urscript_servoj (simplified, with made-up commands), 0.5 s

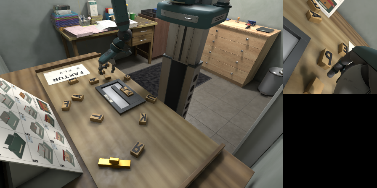R joints 31 66 125 -48 -10, 417 -205 58, -4 -10 -99, 92 -39 0, 29, tips 16 16 124, 15 77 126, 6 43 74. Torso joints 892. Camera 894 470 534, -60 -51 -62, -67 74 4
servoj([0.5420, 1.1456, 2.1737, -0.8304, -0.1721])
rq_move(177)
set_thumb([0.016, 0.016, 0.124])
set_index([0.015, 0.077, 0.126])
set_middle([0.006, 0.043, 0.074])
set_torso([0.892])

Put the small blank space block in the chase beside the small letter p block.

servoj([0.5353, 1.2226, 2.1191, -0.8541, -0.1715])
rq_move(209)
set_thumb([0.015, 0.024, 0.124])
set_index([0.015, 0.067, 0.126])
